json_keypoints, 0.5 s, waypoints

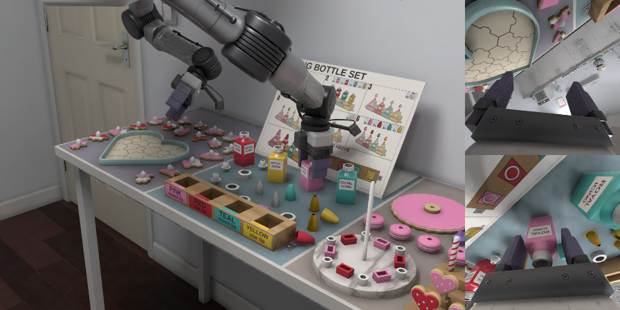R 491 -12 60, 0 0 -100, 37 -93 0, 62. L 113 179 140, -50 -59 -64, 18 -79 59, 94. Base. Camera 363 -1196 570, -6 92 -38, 100 6 0
{"right": {"points": [491.0, -12.4, 179.6, 475.2, 25.7, 59.6, 505.8, -50.4, 59.5]}, "left": {"points": [172.4, 249.9, 216.1, 123.2, 134.2, 173.1, 102.1, 224.2, 106.3]}, "base": [0.0, 0.0, 0.000]}

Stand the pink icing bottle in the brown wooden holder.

{"right": {"points": [491.1, -12.7, 175.5, 480.0, 14.9, 55.6, 501.5, -40.0, 55.4]}, "left": {"points": [172.4, 249.8, 216.4, 123.5, 134.2, 172.9, 102.9, 224.2, 106.1]}, "base": [0.2, -0.1, 0.001]}
